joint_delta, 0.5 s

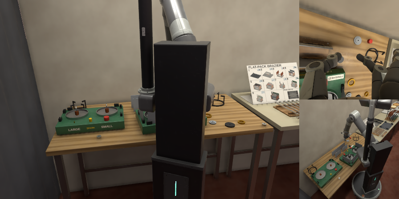R joints -40 35 -19 117 -37 12 107, 610 166 172, 43 -10 -90, 55 -76 35, 45, tips 0 -35 176, 30 124 157, 0 33 178, -30 125 157. Torso joints 908. Base. Camera -921 -193 656, 87 35 -36, 36 -93 -3

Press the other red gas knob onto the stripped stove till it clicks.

R629583514407489395440501t500500500i500500500m500500500r500500500 B500500500
